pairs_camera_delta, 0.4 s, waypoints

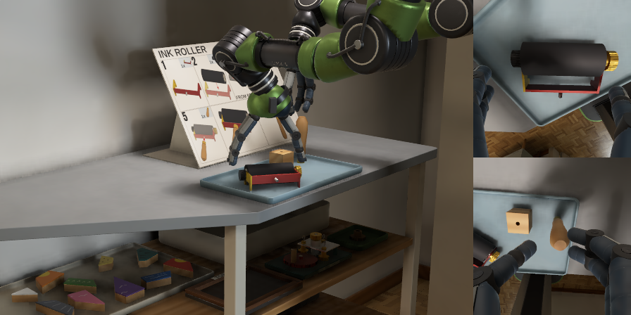R 138 -118 1829, -1 97 24, 52 -20 83, 34, tips 0 -26 146, 12 25 146, -12 25 147. L 64 -2 1646, -3 96 28, 99 -2 17, 126, tips 0 75 146, 12 -74 147, -12 -74 146. Base. Camera 473, 1 -97 -25

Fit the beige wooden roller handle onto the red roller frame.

R: position x=+14 y=+4 z=+3 rotation rx=+0.5 ry=+0.0 rz=-0.1 grip=+1 thumb thumb_x=+0 thumb_y=+0 thumb_z=+0 index index_x=+0 index_y=+1 index_z=+0 middle middle_x=+0 middle_y=+0 middle_z=+0 | L: position x=+6 y=+6 z=+4 rotation rx=+0.8 ry=+0.3 rz=-1.2 thumb thumb_x=+0 thumb_y=+0 thumb_z=+1 index index_x=+0 index_y=+1 index_z=+0 middle middle_x=+0 middle_y=+0 middle_z=+0 | base forward=+0 left=+0 turn_left=+0.0
